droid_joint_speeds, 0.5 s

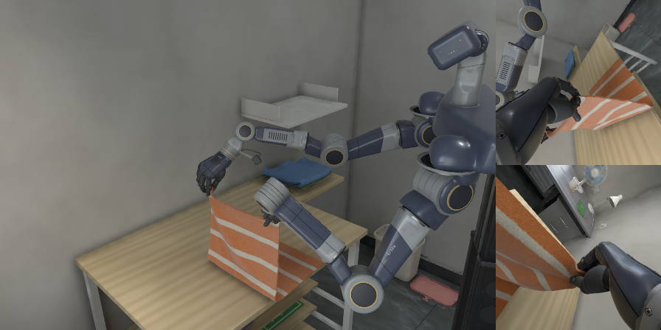R joints -9 78 -10 21 34 -59 -62, 765 -9 1103, 35 -8 -93, 44 89 9, 0, tips 17 39 125, 22 51 126, 5 48 126, -12 47 122, -28 49 109. L joints 33 44 -30 92 74 -101 -90, 509 140 1099, 45 -23 -86, 32 94 -8, 0, tips 19 -68 115, 20 -78 125, 5 -37 119, -13 -58 121, -28 -60 110. Torso joints 687. Base. Camera 241 1145 1735, 29 -87 -39, -95 -30 -3

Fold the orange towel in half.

[0.04, -0.21, 0.07, 0.14, 0.06, 0.10, -0.10, 0.99, 0.000, 0.000, 0.000, 0.000, 0.000, 0.000, 0.000, 0.000, 0.000, 0.000, 0.000, 0.000, 0.000, 0.000, 0.000, 0.01, -0.15, -0.07, 0.03, -0.15, 0.07, -0.11, 1.00, 0.000, 0.000, 0.000, 0.000, 0.000, 0.000, 0.000, 0.000, 0.000, 0.000, 0.000, 0.000, 0.000, 0.000, 0.000, 0.000, 0.000, 0.000, 0.000]
